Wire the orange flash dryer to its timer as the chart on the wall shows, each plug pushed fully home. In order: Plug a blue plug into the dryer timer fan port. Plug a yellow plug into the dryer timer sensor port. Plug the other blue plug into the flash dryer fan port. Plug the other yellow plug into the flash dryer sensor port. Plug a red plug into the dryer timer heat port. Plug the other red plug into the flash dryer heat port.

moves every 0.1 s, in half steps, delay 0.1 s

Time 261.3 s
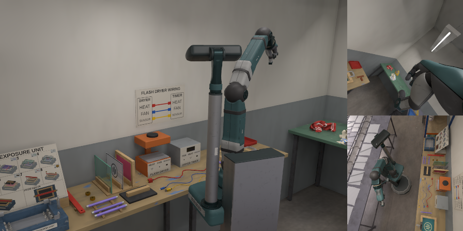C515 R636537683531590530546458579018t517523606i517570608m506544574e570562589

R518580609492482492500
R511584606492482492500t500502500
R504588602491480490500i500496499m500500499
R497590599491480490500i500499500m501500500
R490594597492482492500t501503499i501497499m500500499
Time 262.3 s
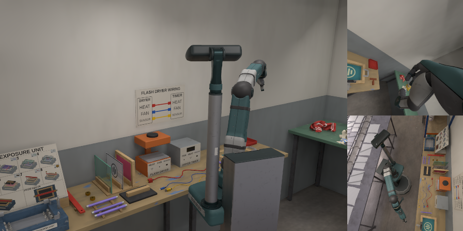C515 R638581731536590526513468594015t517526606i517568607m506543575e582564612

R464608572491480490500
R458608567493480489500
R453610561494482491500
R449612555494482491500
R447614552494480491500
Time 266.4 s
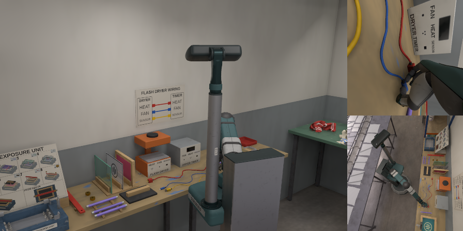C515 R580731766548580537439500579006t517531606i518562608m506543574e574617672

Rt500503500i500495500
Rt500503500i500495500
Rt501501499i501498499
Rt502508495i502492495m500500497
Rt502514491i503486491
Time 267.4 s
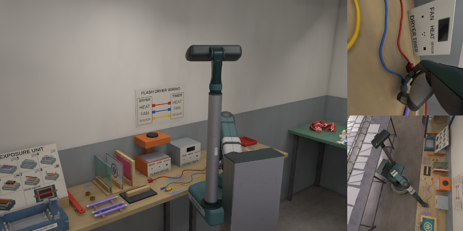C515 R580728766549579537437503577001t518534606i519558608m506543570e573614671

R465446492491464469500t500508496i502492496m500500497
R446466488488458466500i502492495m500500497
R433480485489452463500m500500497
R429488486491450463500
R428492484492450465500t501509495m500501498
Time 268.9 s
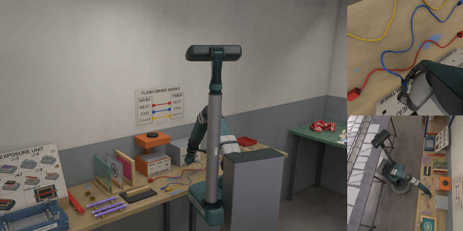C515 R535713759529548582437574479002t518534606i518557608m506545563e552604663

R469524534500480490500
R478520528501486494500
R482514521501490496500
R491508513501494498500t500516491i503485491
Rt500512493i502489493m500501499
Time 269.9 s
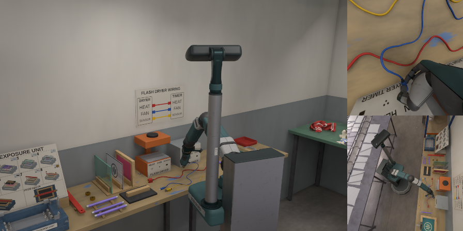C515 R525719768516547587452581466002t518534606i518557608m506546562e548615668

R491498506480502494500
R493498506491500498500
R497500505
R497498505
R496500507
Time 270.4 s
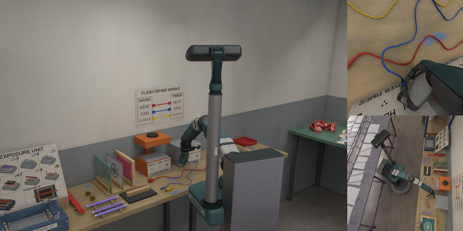C515 R524719770519556581454578457003t518534606i518557608m506546562e547620669

R496500507t500509495i502491495
R496500507t500511494i502490494
R496498507t500513493i502488493
R496498507t501514492i503487492
Rt500516491i502485491
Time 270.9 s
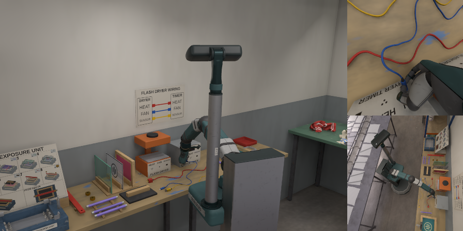C515 R523719770519556581454577457003t519534606i519557607m506546562e547621670

Rt500518490i500485490
hold
R497498505
hold
R497500505
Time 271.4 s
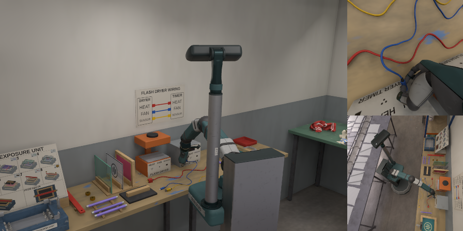C515 R523719771519556581454578457002t519534607i519557607m506546562e547622670

R496500507
R494500510
R493500512
R491500514
R492498516
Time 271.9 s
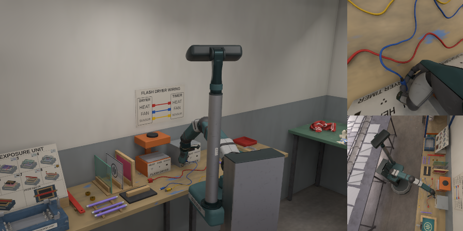C515 R523719771519556580454577457002t520534607i519557607m506546562e547623670

R492496516
hold
R494496510
hold
hold
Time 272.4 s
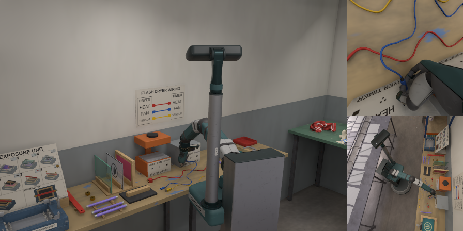C515 R522719772519556580454577457002t520534606i519557607m506546562e546624671

R499498504
R501500498
R503500495
R503500495
R501500498
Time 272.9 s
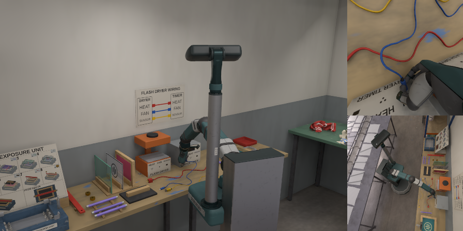C515 R522719772519556581454578457002t520534607i519557607m506546562e547623670

R496500501
R497500503
hold
hold
R500500500500500500500t499514492i502488492
R500500498t500505498i501495498
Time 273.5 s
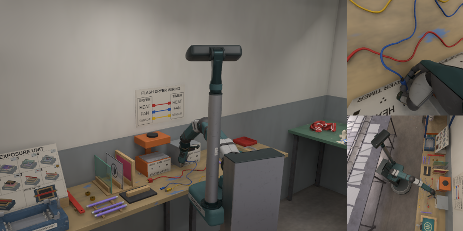C515 R522719772519556581454577457002t519534607i519557607m506546562e547623670

Rt500499500i500501500
R500500498t500497500i500503500
Rt500495500i500505500
R501500498t499493501i499508500m500499505
R500488484t499494500i499506500m500499506
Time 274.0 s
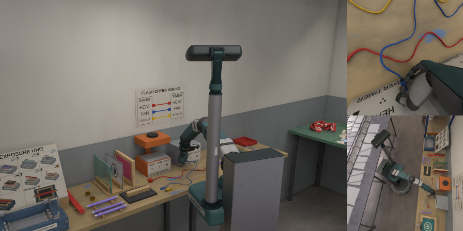C515 R522719772519556581454577457006t519531607i519560608m506546562e547623670

R500472467t499499499m500498508
R506446455499506502500t499501499i499501500m500499507
R517428451499514506500
R543428449505528513500m500500503
R570442448511540520500t500499500i500501500m500500502
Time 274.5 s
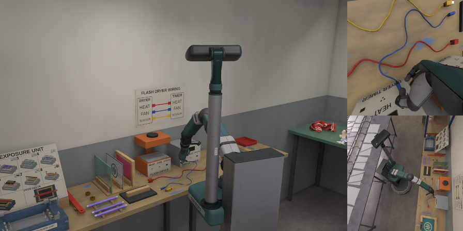C515 R524707762522556580449576460012t518528606i517566608m506543572e548609665

R593466451519550526500
R605486457524552531500i500502500
R610496460528552530500
R608496462528550530500t499499500
R601496466526546531500
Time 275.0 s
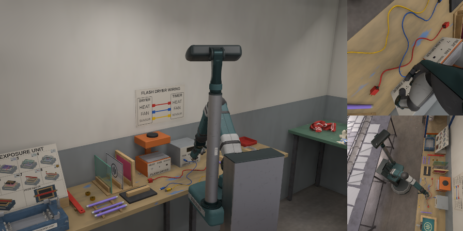C515 R550701750543549576422563503014t518527606i517568608m506543574e559590654

R592498470525540527500t499498500i499501500
R580498475522534524500t500499500
R567498478517528519500i500501500
R542498486511516512500
hold
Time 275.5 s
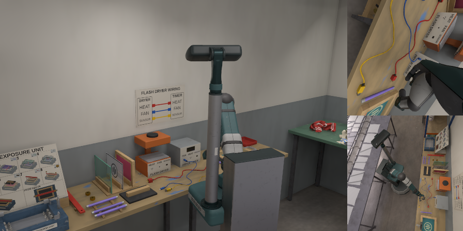C515 R570700742555547569417541538016t517525606i517569608m506543574e567586652

hold
R502500501
hold
hold
Rt500499501i499501502
Rt501494508i498508510
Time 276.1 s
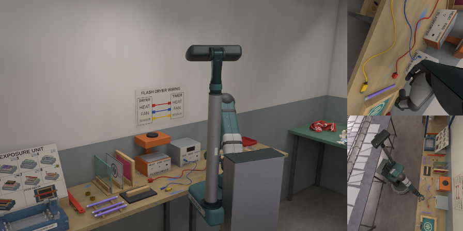C515 R571700742556546569417540540016t517525606i517569608m506543574e568586651

Rt501482517i498522517
Rt501472516i499529513
Rt500470508i500524506
Rt498481501
Rt497491499i500507499
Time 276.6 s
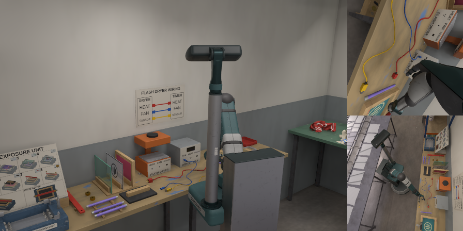C515 R571700742555546569417540540063t518494624i515601625m506543574e568586652

Rt498496499
hold
R502502500500502502500t499505501i500495501
R511506502507510511500
R524510505511520522500t500512501i500490501
R535514508518528531500t500512500i500492499
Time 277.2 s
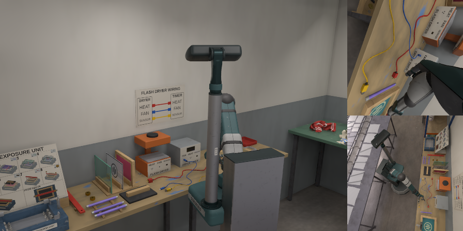C515 R572701742556547568417535545062t515493624i515597626m506543574e569586652

R541518509521532538500t500511500
R545520506524532542500t500511500i500492499
R545522506526532541500t500512500i500488500
R543528506525528537500t500512500i500487500
R536538506522522532500t500510500i500487500
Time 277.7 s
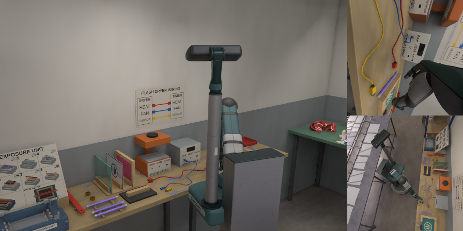C515 R583706744557554562428496570036t515512625i515582625m506543574e574593658

R523548503513514522500t500509500i500489500
R513554501507506511500t500508500i500495500
R504548501t500502500i500495500
R500538500t500503500
R500522498500500500500t501503499i501495499
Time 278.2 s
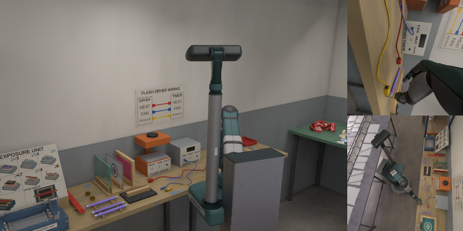C515 R587718745555556562436481575020t515522625i515570625m506543574e577605667

Rt501513497i502487497m500500497
R500500500t500505499i500495499m500500499
Rt501509498i501492498m500500498
R503502503t500494502i499508502m500500502
R514510515500502500500
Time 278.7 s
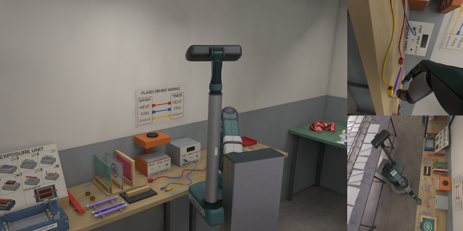C515 R587720745555556562436480575005t516532623i516560623m506543572e577608668

R523520525500504500500
R523528525t499497500
R519528520500502498500t500503500i500499500
R513524513500502498500t500502500i500498500
R508518508t500506500i500495500
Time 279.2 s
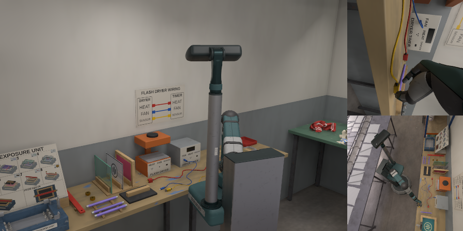C515 R592725750557556560438481576015t515526625i516568625m506543574e579613671

R503510503t500506500
Ri500495500
R500500500t500505500i500495500
Rt500505500i500495500
Rt499505500i500495500
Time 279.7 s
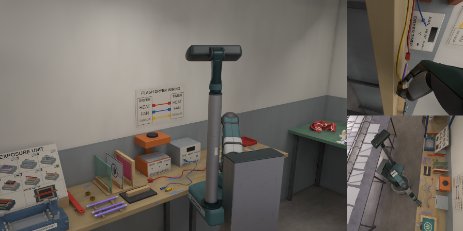C515 R593727751558556560438481576005t515533625i516562626m506543574e580616672

Rt500503499i500496499
Rt501508497i501491497m500500498
Rt502513495i503487495m500500497
Ri502488495m500500497
R500496500t501514496i502487496m500500497
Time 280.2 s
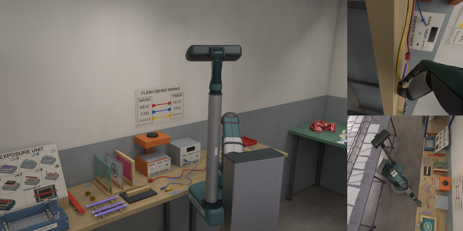C515 R593727751558556560438481576002t515534624i516559625m506544572e580616672

R500480500499498494500m500500497
R498460500496494484500m500500497
R494438501492488475500
R489428505488484466500t501514495m500500497
R478440511485476456500
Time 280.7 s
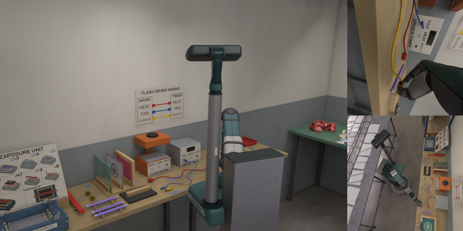C515 R592718751561550562432492573002t515535625i516559626m507544568e579609669

R465458519484470450500
R456478523485466446500i502487495m500500497
R453488526486464448500
R451496528486464448500
R451496528488464449500m500501498
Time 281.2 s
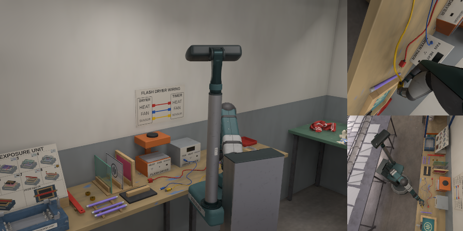C515 R582709757560531573421535550002t515535624i516559625m507544564e573601664

R451498526488462449500
R449496527488462449500
R449496529490460451500
R449496529490460451500
R451496528490458451500
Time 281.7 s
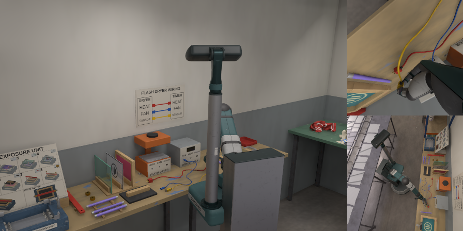C515 R569708765542515589434573519002t515535624i516560625m507545563e568602665

R452496530490458451500
R454500530493458454500
R456508531494460458500
R462516532495464462500
R467526533496468466500
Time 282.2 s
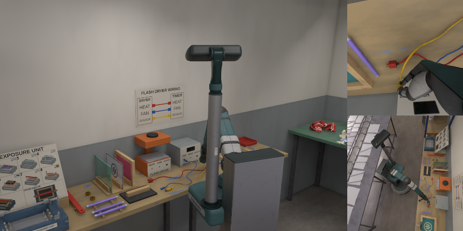C515 R558708772516510598463593496002t515535624i516560625m507545563e563606667

R471534532496474474500
R476538528497480480500
R483534523498484484500
R490524517499488488500
R494512510
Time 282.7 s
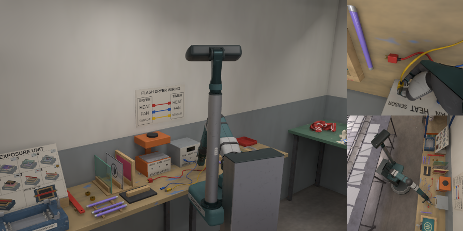C515 R550716780496512599487598488002t515535624i516560625m507545563e561617671

hold
hold
hold
R498500500502500500500
R495500505
R494500508504500501500
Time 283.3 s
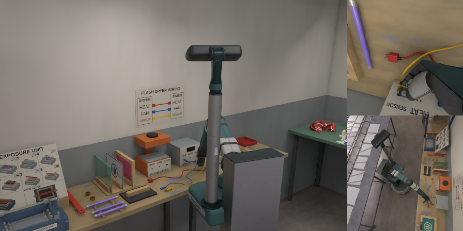C515 R549717781494512599490599488002t515535624i516560625m507545563e560619672

R496498507
R495498505
R495498505
R495500505
R497500505
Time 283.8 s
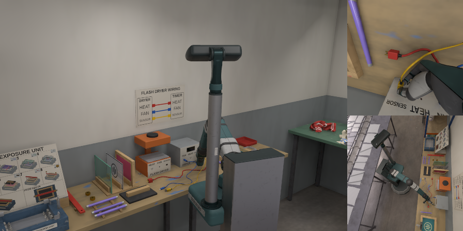C515 R548717783494510599490599490002t515535624i516560625m507545563e560620673

R497500505
hold
hold
R497498507500498500500
R496496509t502521492i504479492m500500501
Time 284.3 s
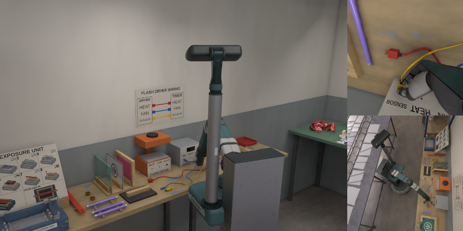C515 R548717784494510599489599489002t516535624i516560625m507545563e560621673

R495496512t503531486i506469485
R493496514t504532485i506468484
R495498514
R493496514m500500499
R492494516
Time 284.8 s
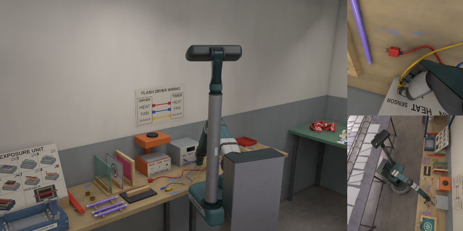C515 R547717785493511599490599489001t516536624i516559625m507545563e560622673

R492494518
R491494521
R489494523502498500500
R492494518
hold
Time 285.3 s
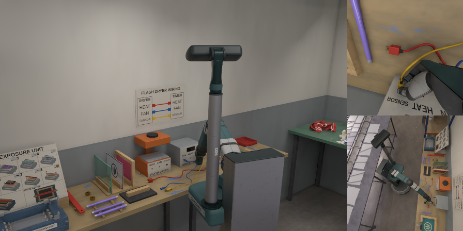C515 R546717786493511599490599488001t516536624i516559625m507545562e559623673

hold
R496496509
R499498502
R500498500
R500498498
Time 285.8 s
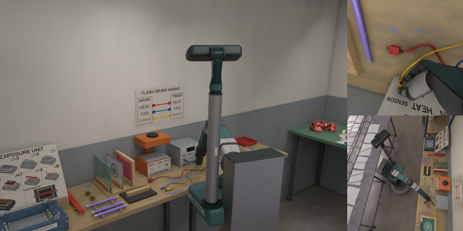C515 R546717786493511599490599489001t516536624i516559625m507545562e559622673

R499498502
R495498505
R495498505
hold
hold
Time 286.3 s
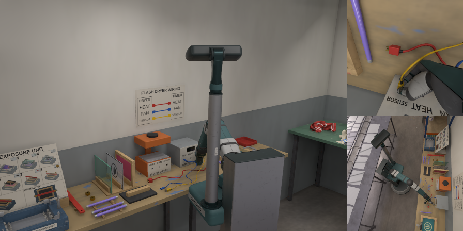C515 R546717786493510599490599489001t516536624i516559625m507545562e559622673

Rt502517494i503483494
R499498502500500500500t499500500i500499500
R499498502496500501500t500498500i500502500
R499498502492500500500t500496500i499504500
R499498502487500499500
R498496499485500497500
R495492481481498496500t500498500i500499500m500499503
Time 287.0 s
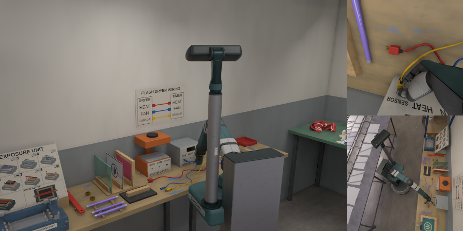C515 R546717786493515599491598484007t516532624i515563626m507545562e559622673

R493482463479500497500i500499500m500499504
R498456449472508503500m500497506
R505434443465520508500t500499500m499500507
R494432430465536519500i500500499
R476448415472552529500t500499500i500501499m500501503
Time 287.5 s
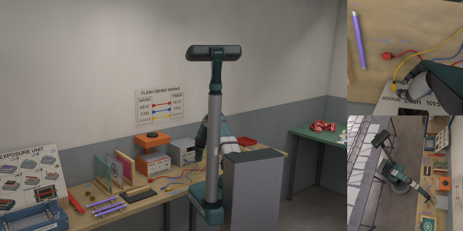C515 R546709776498536593488592464007t515531624i515563626m507542569e559610668

R458470409482562537500i500501500m500500502
R448488410491566539500t500499500i500502500m500500502
R442496413494566543500t500499500m500500502
R440498413494566543500t500498500i500501500m500500502
R440496411492564543500t500499500
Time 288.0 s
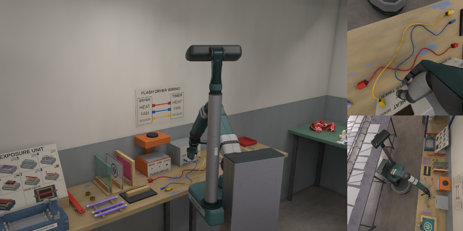C515 R537703754528553580442575470010t515529624i515565625m506543573e554595657

R442496413490562544500t500499500i500501500
R443496415490562544500
R443496415488562544500t500499500
R445496414486562544500
R445496414484562545500t500498500i500501500
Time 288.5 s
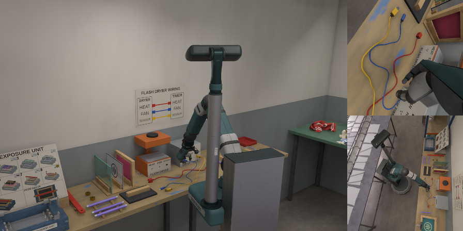C515 R525702733542571557413548504012t515528624i515566625m506543574e550585647

R447496416484562545500
R449498415482562545500i500502500
R449498415482560545500
R449498415480558546500t500499500
R454498418480556544500
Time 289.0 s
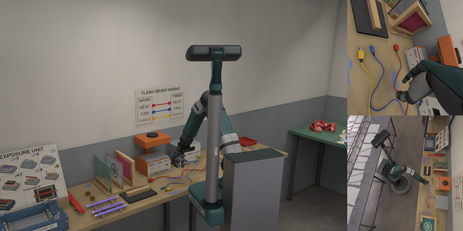C515 R510702708528593522416513553014t515526624i516568625m506543574e547579637

R456500420479552542500
R460504427481546540500
R464516437481540533500
R475536457485528524500
R486552477491516513500
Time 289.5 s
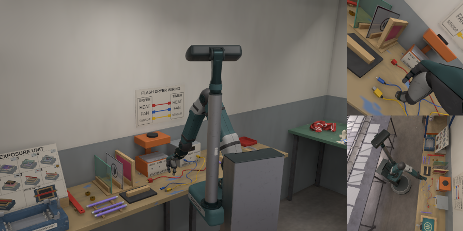C515 R498703688497600499445500583015t515526624i516568625m506543574e545576630

R491554490497506505500
R495544497
R500524498
R500508500
R500500500500500500500
